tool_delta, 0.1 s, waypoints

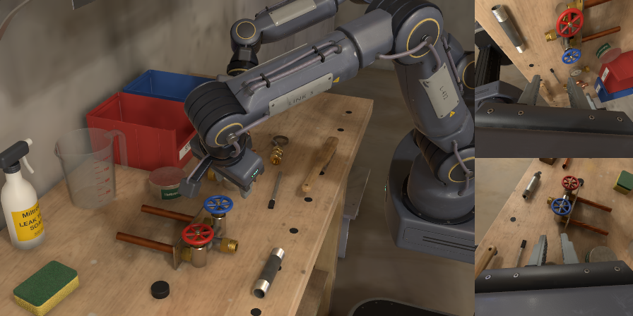R 0 547 1029, -9 69 -72, -99 -16 -3, 22. L -5 513 789, 10 84 53, -78 -27 57, 44. Camera 706, 0 51 86, 100 0 0

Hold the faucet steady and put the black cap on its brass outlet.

R480529598477523541500 L604515518470486436500
